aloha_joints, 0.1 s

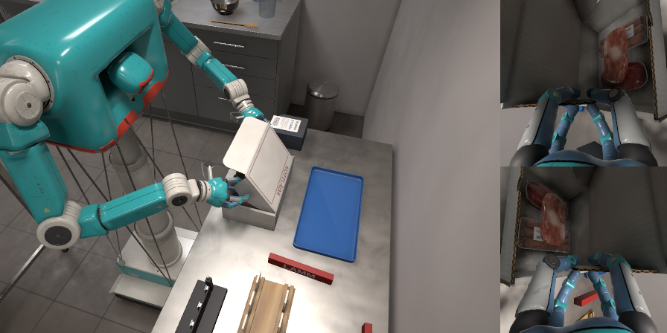R joints 4 19 -31 107 22 -40 66, 453 -89 138, 68 54 -49, 72 -63 30, 20, tips 0 -15 122, 17 0 122, 0 18 123, -16 0 122. L joints 10 37 -37 107 32 -30 73, 460 148 141, 66 -57 -48, -74 -60 -30, 21, tips 0 16 123, 15 0 123, 0 -19 123, -16 0 122. Torso joints 659. Base. Camera 641 -674 915, -19 66 -73, 96 27 0
[0.166, 0.644, -0.650, 1.872, 0.554, -0.516, 1.276, 0.17, 0.000, 0.016, 0.123, 0.015, 0.000, 0.123, 0.000, -0.019, 0.123, -0.016, 0.000, 0.122, 0.075, 0.326, -0.543, 1.865, 0.385, -0.691, 1.152, 0.16, 0.000, -0.015, 0.122, 0.017, 0.000, 0.122, 0.000, 0.018, 0.123, -0.016, 0.000, 0.122, 0.659, 0.000, 0.000, 0.000]

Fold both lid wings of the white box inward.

[0.168, 0.668, -0.691, 1.833, 0.570, -0.428, 1.223, 0.05, 0.000, 0.015, 0.122, 0.012, 0.000, 0.122, 0.000, -0.014, 0.122, -0.013, 0.000, 0.121, 0.066, 0.350, -0.569, 1.833, 0.388, -0.616, 1.109, 0.04, 0.000, -0.015, 0.122, 0.013, 0.000, 0.121, 0.000, 0.012, 0.121, -0.014, 0.000, 0.121, 0.659, 0.000, 0.000, 0.001]
